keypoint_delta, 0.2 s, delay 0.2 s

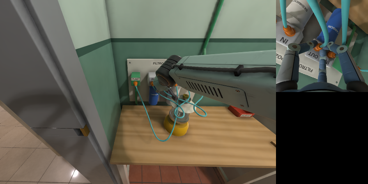R 130 274 463, 10 65 75, -99 9 6, 10, tips 0 -21 146, 6 4 144, -8 7 146. Base. Camera 523, 0 57 82, 100 0 0

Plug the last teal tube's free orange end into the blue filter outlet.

R499501508490501501510499500t500512494i494493495m499498500 B500500500
